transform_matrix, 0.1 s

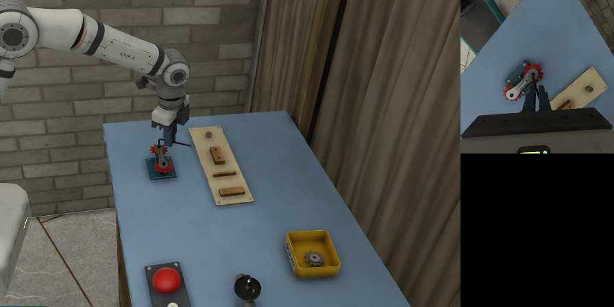R 532 238 78, 1 7 -100, 46 89 7, 6. Camera 529 -864 910, 12 78 -61, 99 -7 11
matrix: -0.890 0.455 0.010 0.532 0.455 0.888 0.070 0.238 0.023 0.067 -0.997 0.078; gripper: 0.006

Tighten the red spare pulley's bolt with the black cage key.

matrix: -0.662 0.750 0.022 0.522 0.750 0.660 0.050 0.222 0.023 0.050 -0.999 0.076; gripper: 0.000
